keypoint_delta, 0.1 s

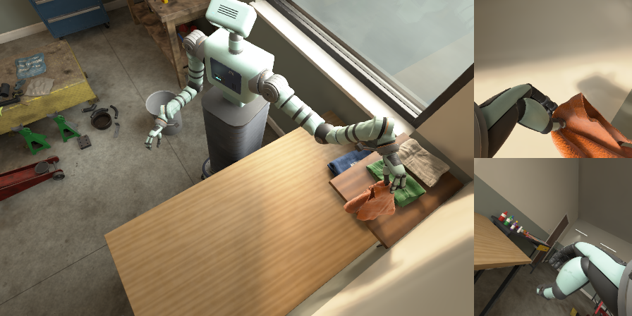R -415 1168 705, -14 78 -61, -50 -59 -64, 42, tips 13 12 105, 18 67 105, 4 67 105. L 531 766 316, 16 85 -51, -23 53 82, 6, tips 14 -26 105, 18 -51 108, 4 -38 98. Base. Camera 1342, 2 88 48, 100 -3 0

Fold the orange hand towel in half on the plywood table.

R500500500502503503498497497t500500500i500500500m500500500 L472500505495500500491505506t499497499i500497500m500502499 B500500500
